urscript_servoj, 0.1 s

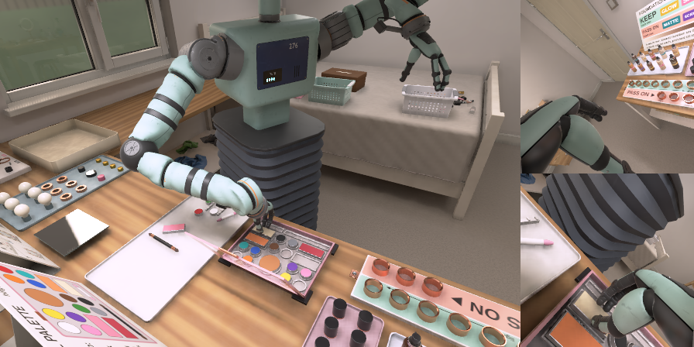R joints 17 55 -43 106 -117 84 73, 284 -215 34, 1 0 -100, -44 90 -1, 13, tips 13 26 104, 20 52 106, 6 52 105. L joints 113 79 -88 131 -127 86 -124, 418 177 411, 0 0 -100, -100 0 0, 81, tips 13 10 103, 18 -89 104, 3 -90 105. Torso joints 325. Base. Camera 863 -554 642, -73 43 -53, 53 85 -4
servoj([0.3047, 0.9513, -0.7472, 1.8536, -2.0498, 1.4588, 1.2695]) # right
rq_move(213) # right
set_thumb([0.013, 0.026, 0.104]) # right
set_index([0.020, 0.052, 0.106]) # right
set_middle([0.006, 0.052, 0.105]) # right
servoj([1.9649, 1.3773, -1.5442, 2.2946, -2.2147, 1.4962, -2.1660]) # left
rq_move(0) # left
set_thumb([0.013, 0.010, 0.103]) # left
set_index([0.018, -0.089, 0.104]) # left
set_middle([0.003, -0.090, 0.105]) # left
set_torso([0.325])
set_base([0.000, 0.000, 0.0000])

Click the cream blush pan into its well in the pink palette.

servoj([0.3033, 0.9483, -0.7496, 1.8468, -2.0501, 1.4555, 1.2649]) # right
rq_move(212) # right
set_thumb([0.012, 0.027, 0.104]) # right
set_index([0.020, 0.052, 0.105]) # right
set_middle([0.005, 0.052, 0.105]) # right
set_base([0.000, 0.000, 0.0005])
